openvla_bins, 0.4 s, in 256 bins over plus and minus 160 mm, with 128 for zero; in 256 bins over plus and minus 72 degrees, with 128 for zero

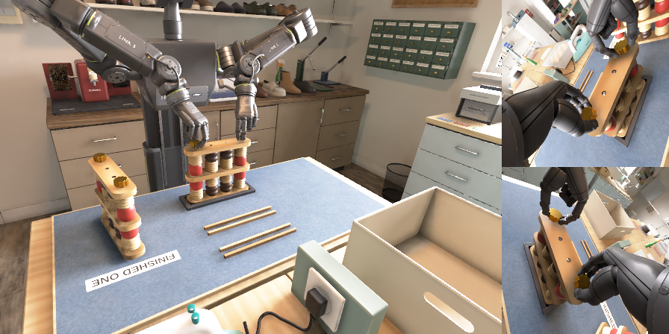R -157 -71 827, -13 87 48, 89 32 -33, 20, tips 12 21 104, 20 53 105, 5 55 105, -8 33 49, -18 33 44. L -32 -100 898, -5 85 52, -4 -53 85, 20, tips 15 -23 104, 20 -55 105, 5 -55 105, -8 -34 49, -18 -34 44. Base. Camera 526, 5 -89 -45

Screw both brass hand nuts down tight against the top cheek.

128 128 128 123 201 164 16 128 128 128 128 128 128 128 128 128 128 128 128 128 129 127 129 128 128 124 200 164 14 128 128 128 128 128 128 128 128 128 128 127 127 128 127 128 128 128 128
